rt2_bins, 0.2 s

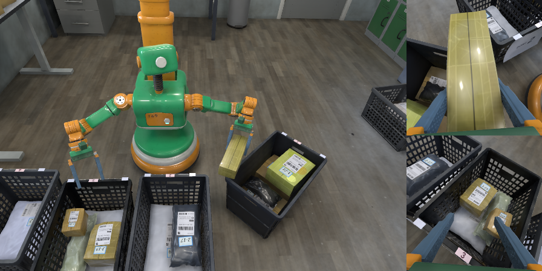R 466 -256 374, 59 26 -76, 51 -86 10, 80. L 295 367 366, 52 -23 -82, -41 -91 0, 76. Camera 1095 147 1268, -70 5 -71, 4 100 4

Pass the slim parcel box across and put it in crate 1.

0 140 110 123 128 125 102 0 122 155 127 128 128 158 23
